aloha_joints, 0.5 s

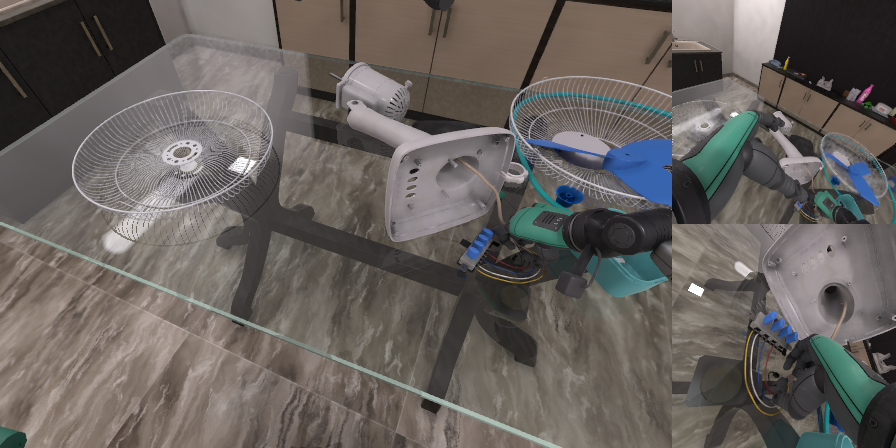R joints 30 46 -36 94 56 -51 -32, 544 -226 11, 19 -15 -97, 61 79 0, 5, tips 18 32 106, 18 61 107, 6 44 74, -10 40 66, -22 39 60. L joints 98 46 -54 140 56 -99 134, 415 42 474, 48 -65 -59, -82 -57 -4, 96, tips 15 12 123, 24 -105 124, 6 -106 125, -10 -40 66, -21 -39 60. Torso joints 255. Camera 128 16 542, 62 14 -77, 20 -98 -2
[1.712, 0.805, -0.942, 2.448, 0.982, -1.726, 2.342, 1.00, 0.015, 0.012, 0.123, 0.024, -0.105, 0.124, 0.006, -0.106, 0.125, -0.010, -0.040, 0.066, -0.021, -0.039, 0.060, 0.528, 0.798, -0.620, 1.640, 0.984, -0.882, -0.565, 0.05, 0.018, 0.032, 0.106, 0.018, 0.061, 0.107, 0.006, 0.044, 0.074, -0.010, 0.040, 0.066, -0.022, 0.039, 0.060, 0.255]

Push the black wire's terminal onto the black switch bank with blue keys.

[1.712, 0.805, -0.942, 2.447, 0.982, -1.725, 2.342, 1.00, 0.015, 0.012, 0.123, 0.023, -0.106, 0.124, 0.006, -0.106, 0.125, -0.010, -0.040, 0.066, -0.021, -0.039, 0.060, 0.522, 0.785, -0.630, 1.611, 0.989, -0.858, -0.594, 0.06, 0.018, 0.032, 0.106, 0.018, 0.062, 0.107, 0.006, 0.044, 0.075, -0.010, 0.040, 0.067, -0.021, 0.039, 0.060, 0.255]
